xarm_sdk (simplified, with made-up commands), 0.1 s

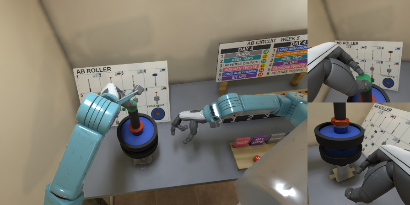R 442 -42 973, -14 56 -82, 97 25 1, 25, tips 16 19 124, 15 74 126, 7 43 74. L 534 89 1184, 3 -53 -85, -100 -6 0, 7, tips 16 -31 124, 15 -62 125, 6 -44 69. Base. Camera 140 232 1683, 54 -32 -78, -56 -83 -5
right.set_servo_cartesian([441.5, -42.0, 973.0, 179.6, -35.0, 104.6])
right.set_gripper_position(222)
right.move_thumb(15.7, 18.7, 124.1)
right.move_index(15.1, 74.1, 125.6)
right.move_middle(6.6, 43.5, 74.3)
left.set_servo_cartesian([533.8, 88.9, 1183.6, -180.0, -32.2, -86.8])
left.set_gripper_position(65)
left.move_thumb(16.3, -30.8, 124.3)
left.move_index(15.4, -62.4, 125.2)
left.move_middle(6.1, -43.9, 68.9)
base.move(0.0, 0.0, 0.0)

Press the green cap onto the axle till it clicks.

right.set_servo_cartesian([441.6, -42.0, 972.7, 179.6, -35.0, 104.6])
right.set_gripper_position(220)
right.move_thumb(16.3, 18.5, 124.1)
right.move_index(15.0, 73.9, 125.6)
right.move_middle(6.6, 43.6, 73.7)
left.set_servo_cartesian([533.8, 88.2, 1183.4, -180.1, -32.2, -86.9])
left.set_gripper_position(396)
left.move_thumb(14.7, -4.1, 124.4)
left.move_index(14.8, -89.8, 125.5)
left.move_middle(6.0, -42.9, 72.2)
base.move(0.0, -0.1, 0.0)
